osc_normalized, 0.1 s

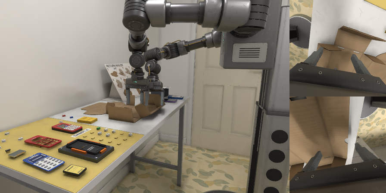R 474 28 61, -9 37 -93, -100 0 9, 105. L 521 129 88, 1 0 -100, 100 -3 1, 89. Base. Camera 185 1013 308, 31 -93 -20, -95 -32 0

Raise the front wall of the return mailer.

[0.001, 0.001, -0.006, -0.007, -0.003, -0.007, -0.81, 0.002, -0.012, 0.019, 0.000, 0.000, 0.000, -0.62, 0.000, 0.000, 0.000]
